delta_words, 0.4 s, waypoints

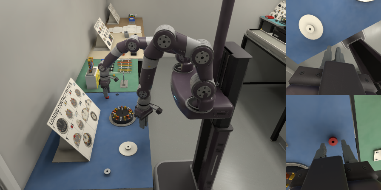R -265 836 1255, 1 100 0, 10 0 100, 46. L 4 755 825, -1 100 0, 64 1 77, 14. Base. Camera 877, 0 56 83, 100 0 0

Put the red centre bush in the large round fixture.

R down 27 near 1 L right 0 close 1 B500500500
